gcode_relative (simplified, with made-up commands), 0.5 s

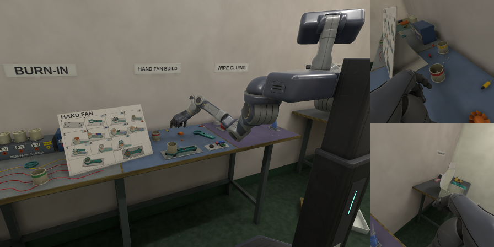R 355 -493 333, 50 -14 -85, 26 -91 31, 96, tips 15 -12 123, 21 106 124, 4 106 125, -13 107 122, -28 104 102. L 693 284 98, 41 0 -91, -11 -99 -5, 51, tips 15 -2 124, 15 -92 125, 6 -44 74, -10 -40 66, -22 -39 60. Base. Camera -427 741 533, 86 -39 -32, -41 -91 1

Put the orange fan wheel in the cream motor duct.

T2 G91 G1 X68.0 Y-40.7 Z-28.7 A-1.3 B0.3 C-19.3 S50.9
